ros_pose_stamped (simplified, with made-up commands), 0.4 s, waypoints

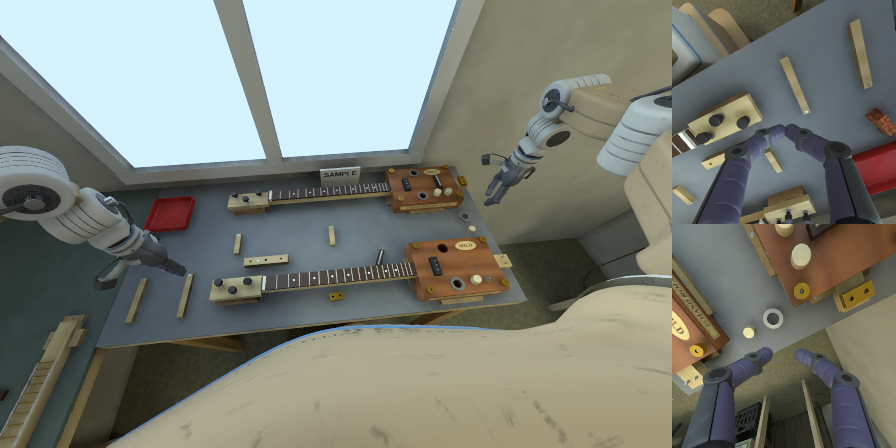R 396 -588 103, 0 0 -100, 77 -64 0, 25, tips 0 -21 146, 0 20 146. L 369 307 127, 0 0 -100, 52 85 0, 0, tips 0 9 145, 0 -5 146. Base. Head -14 57. Camera 84 -20 644, 52 -13 -84, -25 -97 0
right_pose: {position: {x: 0.3961, y: -0.5882, z: 0.1031}, orientation: {x: 0.904, y: 0.427, z: 0.000, w: 0.001}}
right_gripper: {position: 0.0250}
right_thumb: {thumb_x: 0.0000, thumb_y: -0.0211, thumb_z: 0.1460}
right_index: {index_x: 0.0000, index_y: 0.0205, index_z: 0.1465}
left_pose: {position: {x: 0.3687, y: 0.3069, z: 0.1269}, orientation: {x: 0.271, y: 0.963, z: -0.001, w: 0.000}}
left_gripper: {position: 0.0000}
left_thumb: {thumb_x: 0.0000, thumb_y: 0.0085, thumb_z: 0.1452}
left_index: {index_x: 0.0000, index_y: -0.0049, index_z: 0.1464}
base: {forward: 0.0000, left: 0.0000, turn_left: 0.000}
head: {pan: -0.250, tilt: 1.000}

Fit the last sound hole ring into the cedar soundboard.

right_pose: {position: {x: 0.3961, y: -0.5850, z: 0.1003}, orientation: {x: 0.891, y: 0.454, z: -0.001, w: 0.000}}
right_gripper: {position: 0.0298}
right_thumb: {thumb_x: 0.0000, thumb_y: -0.0251, thumb_z: 0.1460}
right_index: {index_x: 0.0000, index_y: 0.0245, index_z: 0.1465}
left_pose: {position: {x: 0.3684, y: 0.3081, z: 0.1266}, orientation: {x: 0.271, y: 0.963, z: -0.002, w: 0.001}}
left_thumb: {thumb_x: 0.0000, thumb_y: 0.0068, thumb_z: 0.1443}
left_index: {index_x: 0.0000, index_y: -0.0015, index_z: 0.1449}
head: {pan: -0.249, tilt: 1.000}
